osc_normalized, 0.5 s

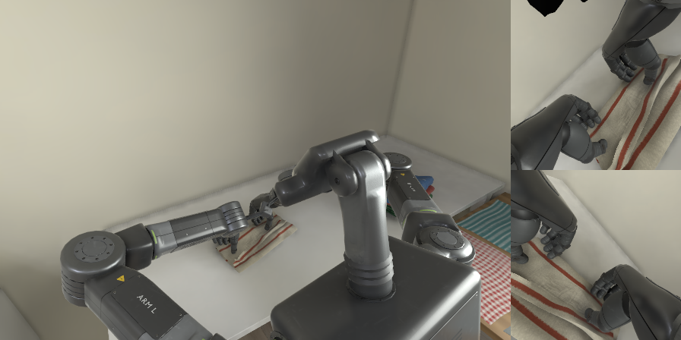R 565 -113 21, 2 0 -100, 96 27 2, 26, tips 15 27 124, 21 67 126, 4 68 126, -12 68 122, -28 70 109. L 542 19 22, 2 0 -100, -98 20 -2, 29, tips 15 -25 124, 21 -68 126, 4 -69 125, -12 -70 122, -28 -71 109. Base. Camera -58 285 675, 73 -45 -51, -55 -84 -5

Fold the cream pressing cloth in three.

[-0.002, 0.009, -0.010, 0.008, 0.006, -0.016, 0.47, 0.000, 0.000, 0.000, 0.000, 0.000, 0.000, 0.000, 0.000, 0.000, 0.000, 0.000, 0.000, 0.000, 0.000, 0.000, 0.002, 0.004, -0.009, 0.006, -0.009, -0.026, 0.41, 0.000, 0.000, 0.000, 0.000, 0.000, 0.000, 0.000, 0.000, 0.000, 0.000, 0.000, 0.000, 0.000, 0.000, 0.000, 0.000, 0.000, 0.000]
